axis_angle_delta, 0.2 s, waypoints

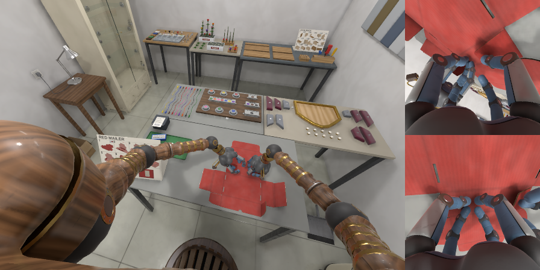R 705 -111 23, -2 19 -98, 61 78 14, 19, tips 0 -19 178, 20 0 179, 0 20 178, -19 -1 179. L 686 -9 73, 9 -69 -71, -9 71 -70, 55, tips 0 41 180, 34 0 179, 0 -34 179, -35 0 179. Base. Camera 106 29 1029, 60 23 -77, 36 -93 0

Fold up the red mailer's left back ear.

right position: -0.3 -0.1 -1.2; rotation: 0.82 0.36 0.45 0.8; gripper: 3.4; thumb: 0.0 -1.5 0.7; index: 0.0 0.0 0.0; middle: 0.0 0.0 0.0; ring: -1.3 0.6 0.6
left position: 0.2 -1.1 -1.9; rotation: 0.99 0.15 0.01 1.8; gripper: 5.5; thumb: 0.0 -0.1 0.0; index: 0.0 0.0 0.0; middle: 0.0 0.0 0.0; ring: 0.0 0.0 0.0
base: 0.0 0.0 -0.1
